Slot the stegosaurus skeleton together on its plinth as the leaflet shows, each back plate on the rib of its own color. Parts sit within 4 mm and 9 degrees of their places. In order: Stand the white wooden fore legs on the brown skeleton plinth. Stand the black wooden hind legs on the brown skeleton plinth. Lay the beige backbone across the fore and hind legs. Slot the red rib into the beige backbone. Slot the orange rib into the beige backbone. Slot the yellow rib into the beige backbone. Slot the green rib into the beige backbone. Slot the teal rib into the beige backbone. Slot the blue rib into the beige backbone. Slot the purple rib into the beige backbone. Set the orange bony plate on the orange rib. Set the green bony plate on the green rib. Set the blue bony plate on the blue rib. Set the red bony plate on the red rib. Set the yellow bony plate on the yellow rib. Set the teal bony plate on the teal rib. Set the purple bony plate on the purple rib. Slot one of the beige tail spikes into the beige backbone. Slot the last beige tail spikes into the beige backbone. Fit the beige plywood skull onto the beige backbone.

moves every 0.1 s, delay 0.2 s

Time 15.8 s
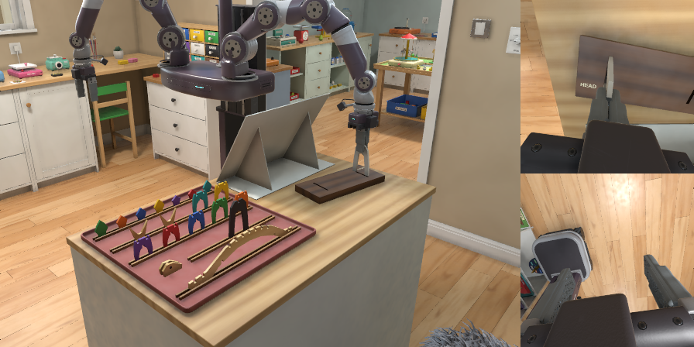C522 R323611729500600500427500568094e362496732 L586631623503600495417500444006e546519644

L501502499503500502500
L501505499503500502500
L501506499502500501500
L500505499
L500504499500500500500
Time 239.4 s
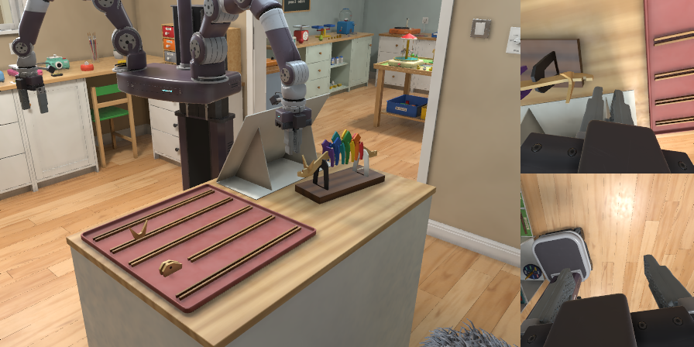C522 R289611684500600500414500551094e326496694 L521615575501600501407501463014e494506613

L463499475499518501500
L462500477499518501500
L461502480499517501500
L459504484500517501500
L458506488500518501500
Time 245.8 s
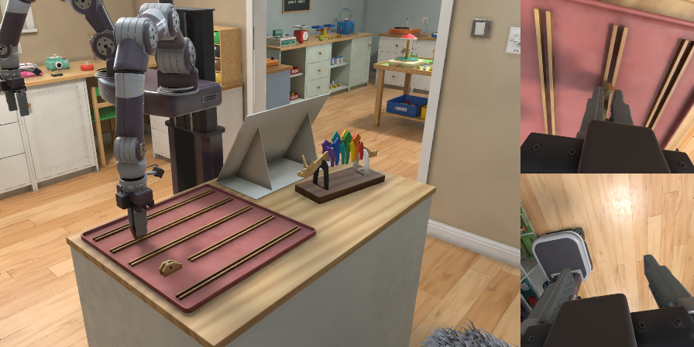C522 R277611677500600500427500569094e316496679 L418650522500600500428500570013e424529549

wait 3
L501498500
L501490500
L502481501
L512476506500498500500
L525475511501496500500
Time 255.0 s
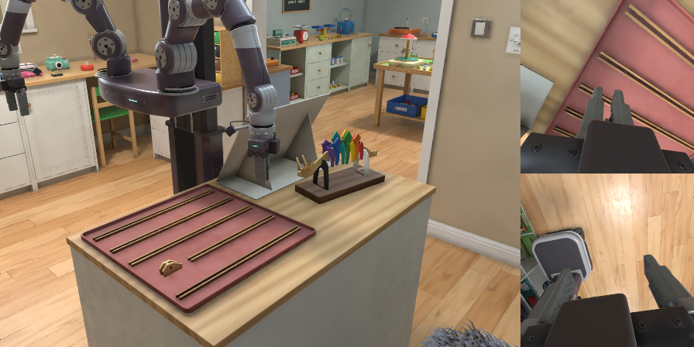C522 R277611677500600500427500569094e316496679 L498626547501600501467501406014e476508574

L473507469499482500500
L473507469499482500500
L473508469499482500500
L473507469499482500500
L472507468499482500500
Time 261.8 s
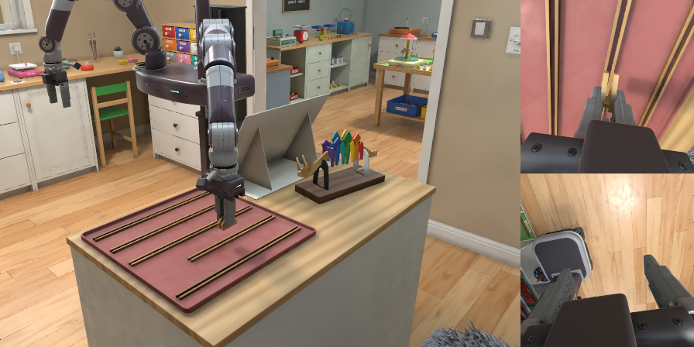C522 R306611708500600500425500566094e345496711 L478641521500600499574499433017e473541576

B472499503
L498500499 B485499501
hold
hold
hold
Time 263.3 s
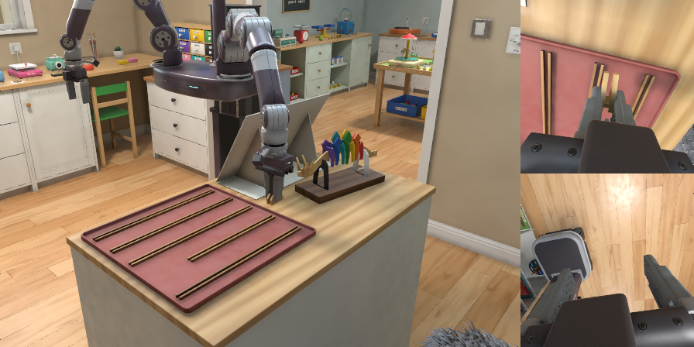C522 R318611721500600500425500566094e356496725 L510637547500600499575499434017e498532597

L546489528500498499500
L547488528500497499500
L546488527501498500500
L547488527501498500500
L547488528
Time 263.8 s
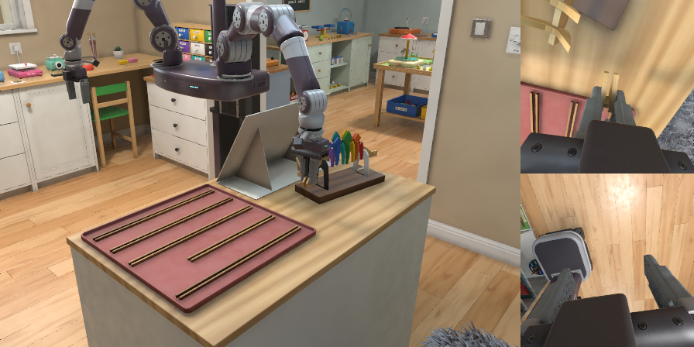C522 R317611721500600500425500566094e356496725 L536631562500600499578499438017e513524606

L546489528500498499500
L545489530500497499500
L544490532501498500500
L543491534501498500500
L542493536
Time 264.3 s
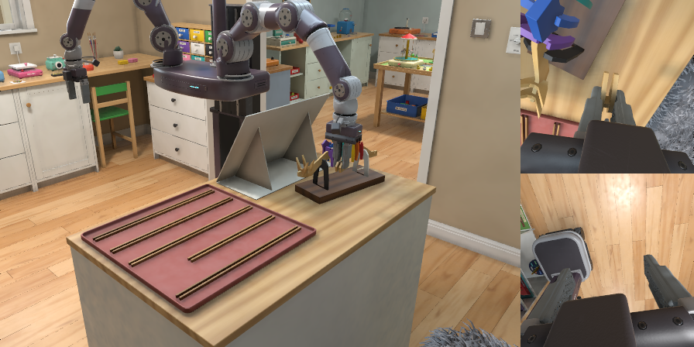C522 R318611721500600500425500566094e356496725 L562625577500600499581499441017e527522617

L538494539500498499500
L536495541500497499500
L534496543
L530498545501498500500
L527500547501497500500
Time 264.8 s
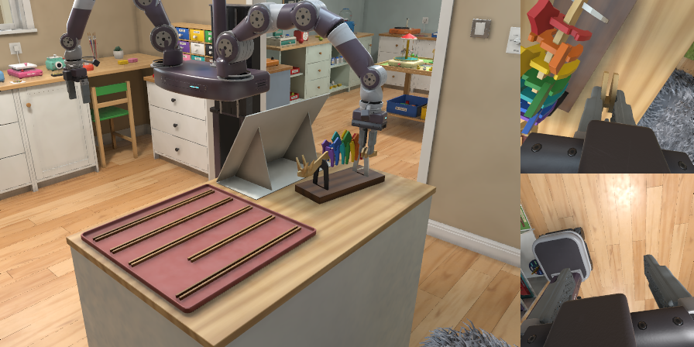C522 R318611721500600500425500566094e356496725 L584622597500600499583500445017e539523629

L525501548
L522503548500498500500
L518506547500498500500
L515512540
L512517530501499499500
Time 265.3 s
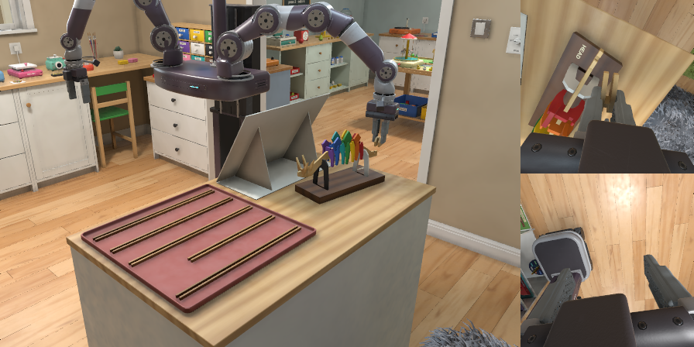C522 R318611721500600500425500566094e356496725 L600622623499600499585500448017e547526644

L506520518
L502517507
L500509502
hold
hold
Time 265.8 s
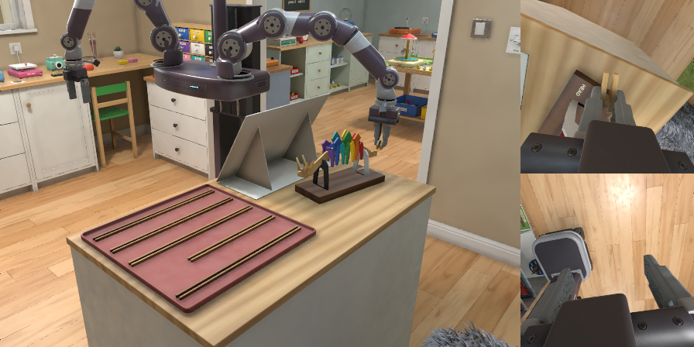C522 R318611722500600500425500566094e356496725 L606631637499600500586501449017e552533651

hold
hold
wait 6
L498499499
hold
hold
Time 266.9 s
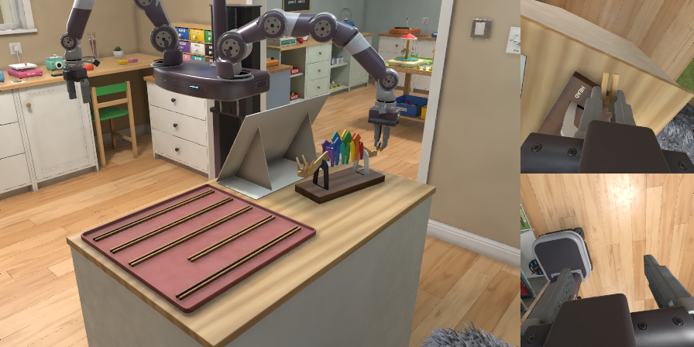C522 R318611721500600500425500566094e356496725 L606632638500600500586500449017e552534651

hold
L497499501
L494498502500500499500
L494498501
L496499498
L499499497500502500500
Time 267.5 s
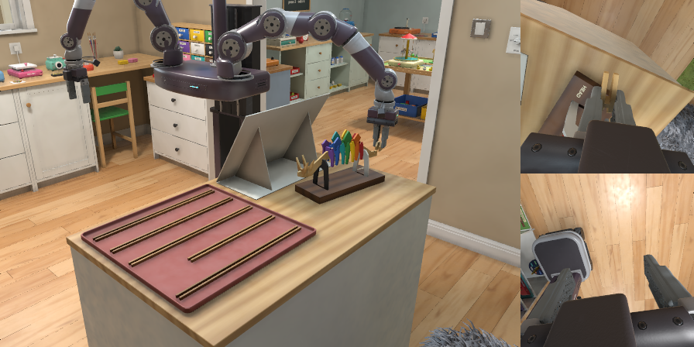C522 R318611721500600500425500566094e356496725 L604632638500600500586500449017e551532651

L501499497500504500500
L501499498500508500500
L501499498500512500500
L501499498500515500500
L501499498500517500500
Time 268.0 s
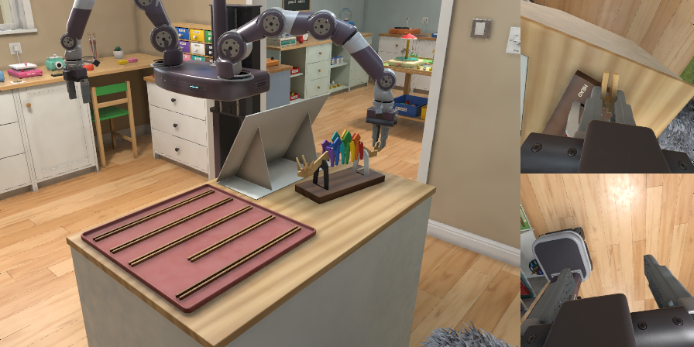C522 R318611721500600500425500566094e356496725 L604632637500600500582500443017e551532651

L500499497500517499500
L499499497500515499500
L497499497500511500500
L496499498500506501500
L497499499500503500500
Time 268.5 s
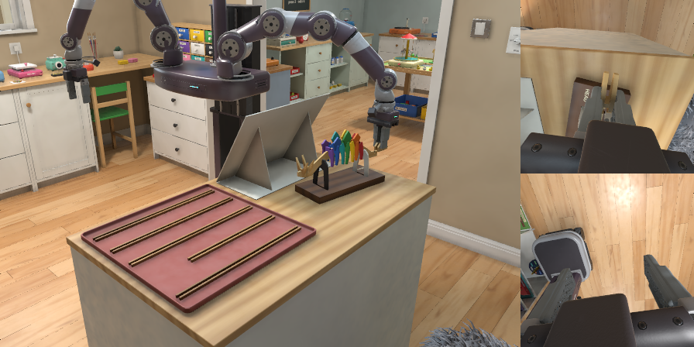C522 R318611721500600500425500566094e356496725 L605632635501600500561499421017e551532650

hold
hold
hold
hold
L496499497
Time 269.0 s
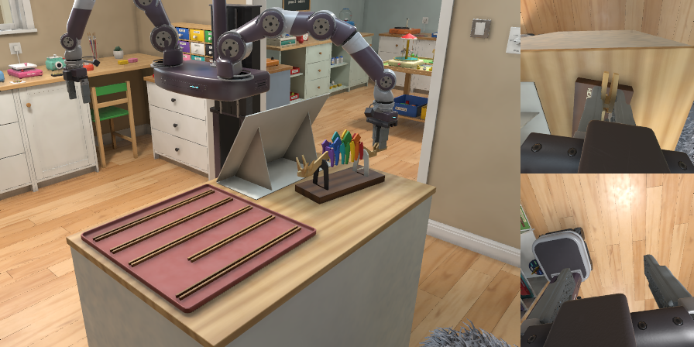C522 R318611721500600500425500566094e356496725 L604632634501600500556500417017e551532649

L492499495
L490499494
L490500494
L493501496
L496503498
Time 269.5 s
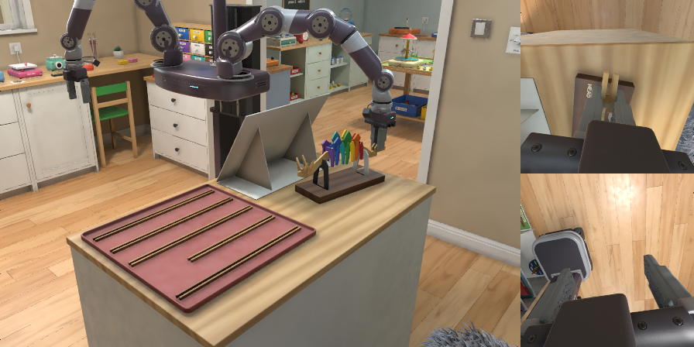C522 R318611721500600500425500566094e356496725 L601632633501600500556499417017e550530648

L498504499
L499504500
L500503500
L500502500
L499501500
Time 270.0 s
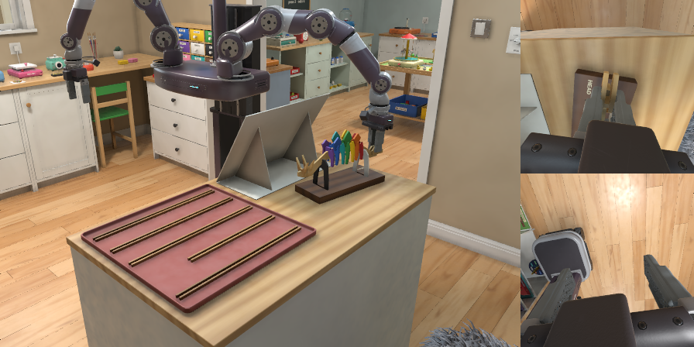C522 R318611721500600500425500566094e356496725 L599634631501600500556500417017e549531647

hold
hold
hold
L499499501500499500511
hold
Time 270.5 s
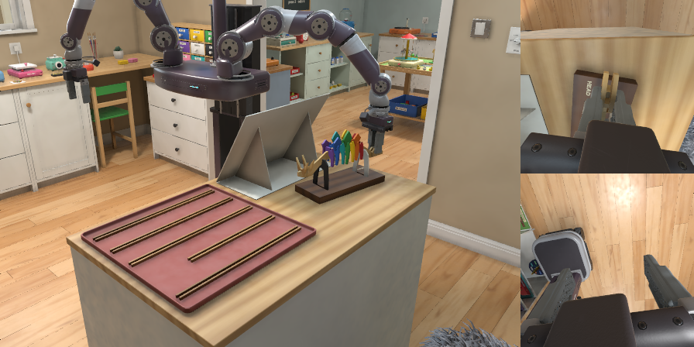C522 R318611721500600500425500566094e356496725 L599635631501600500556500417017e549531647

hold
L500499500
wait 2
L499494500
L499485500
L495475501
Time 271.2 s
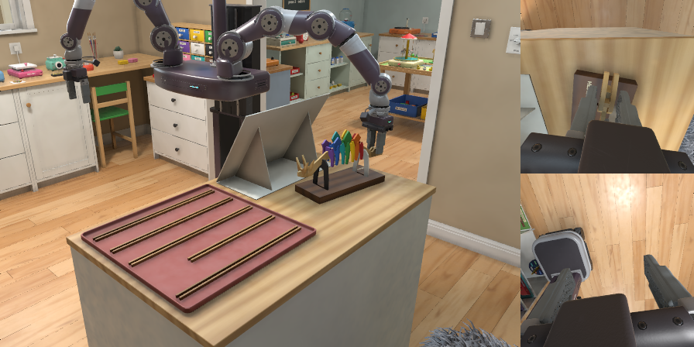C522 R318611721500600500425500566094e356496725 L599635631501600500557500418028e549531647

L489469504
L480466506
L472465508500500501500
L465465510
L462466512
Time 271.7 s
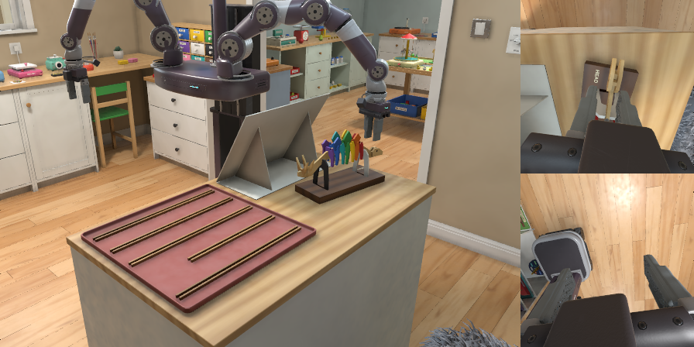C522 R318611721500600500425500566094e356496725 L595621633502600500557499418028e544518649

L463469511
L467472510
L473478508
L482484506
L489491503
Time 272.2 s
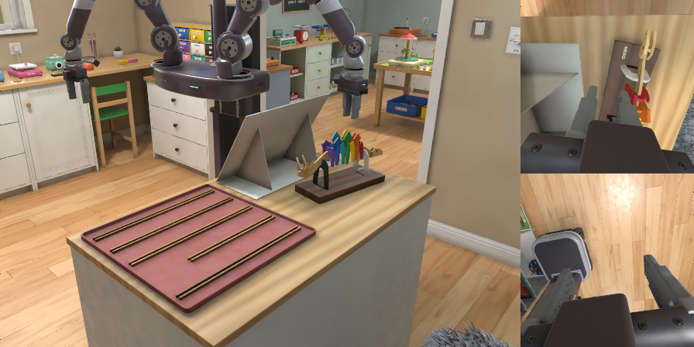C522 R318611722500600500425500566094e356496725 L576604639501600500557499418028e529497653

hold
hold
hold
hold
hold
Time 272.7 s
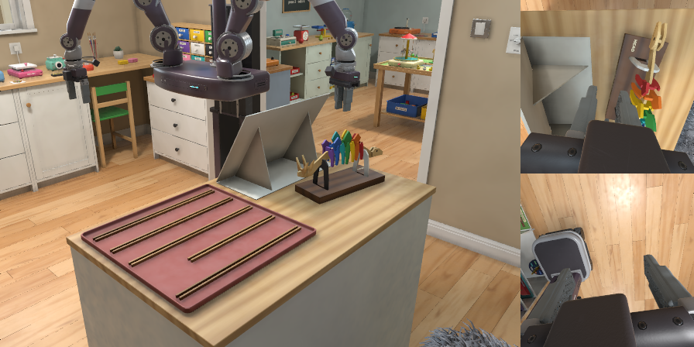C522 R318611722500600500425500566094e356496725 L570600640501600500557500418028e524493655

hold
hold
hold
hold
hold
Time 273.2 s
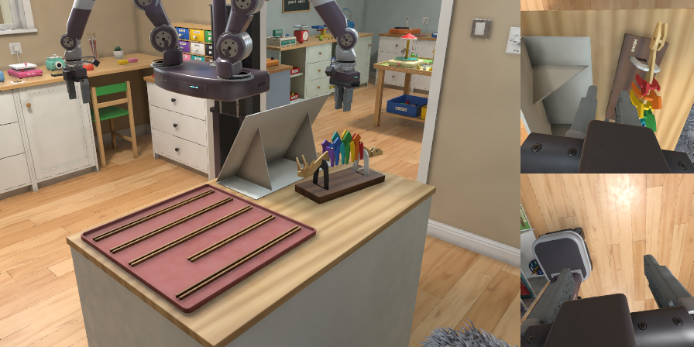C522 R318611722500600500425500566094e356496725 L570600640500600500557500418028e524493655

hold
hold
hold
hold
hold
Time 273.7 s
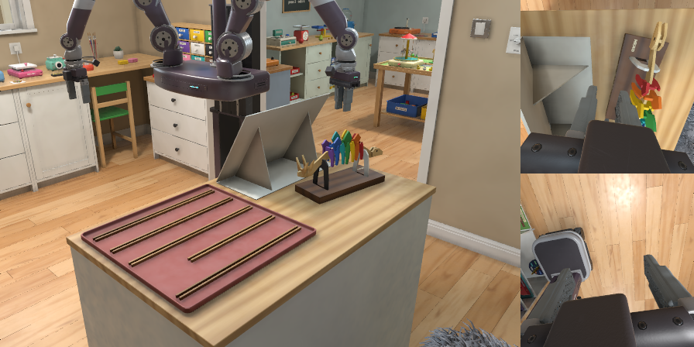C522 R318611722500600500425500566094e356496725 L571600640500600500557500418028e524493655

done
